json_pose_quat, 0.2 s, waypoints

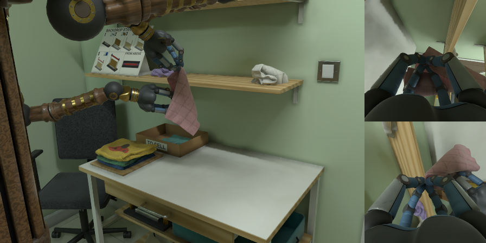R 684 -46 479, 66 -25 -71, -22 83 -50, 3, tips 0 -13 177, 12 2 176, 0 10 175, -9 -1 174. L 703 -17 309, 75 -60 -28, 59 43 68, 2, tips 0 12 175, 10 2 174, -1 -10 175, -11 -1 175. Base. Camera -358 -874 617, 76 59 -28, 61 -79 -4
{"right": {"position": [0.684, -0.046, 0.479], "rotation": [0.320, -0.198, 0.903, -0.209], "gripper": 0.003, "thumb": [0.000, -0.013, 0.177], "index": [0.012, 0.002, 0.176], "middle": [0.000, 0.010, 0.175], "ring": [-0.009, -0.001, 0.174]}, "left": {"position": [0.703, -0.017, 0.309], "rotation": [0.601, 0.534, 0.594, 0.036], "gripper": 0.002, "thumb": [0.000, 0.012, 0.175], "index": [0.010, 0.002, 0.174], "middle": [-0.001, -0.010, 0.175], "ring": [-0.011, -0.001, 0.175]}, "base": [0.000, 0.000, 0.000]}

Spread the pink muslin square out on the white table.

{"right": {"position": [0.684, -0.049, 0.478], "gripper": 0.000, "thumb": [0.000, -0.006, 0.173], "index": [0.002, 0.000, 0.170], "middle": [0.000, 0.002, 0.170], "ring": [-0.001, 0.000, 0.170]}, "left": {"position": [0.703, -0.017, 0.310], "rotation": [0.597, 0.537, 0.595, 0.031], "gripper": 0.000, "thumb": [0.000, -0.003, 0.165], "index": [-0.014, 0.000, 0.157], "middle": [0.000, 0.015, 0.157], "ring": [0.014, 0.000, 0.157]}}
